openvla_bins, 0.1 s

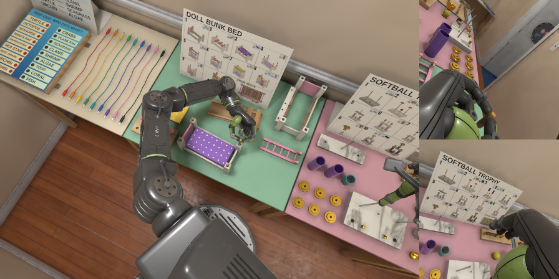R 435 103 618, 1 31 95, 75 -63 20, 96, tips 15 -12 123, 21 106 124, 4 106 125, -13 107 122, -28 104 102. L 110 13 965, -25 96 -13, -97 -24 6, 0, tips 18 -36 106, 19 -56 108, 6 -44 65, -10 -41 58, -22 -41 52. Base. Camera 1829, -1 -31 -95

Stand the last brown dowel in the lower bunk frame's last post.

128 128 128 128 128 128 255 128 128 128 128 128 128 128 128 128 128 128 128 128 128 128 127 130 127 126 128 128 1 128 128 128 128 128 128 128 128 128 128 128 128 128 128 128 128 128 128
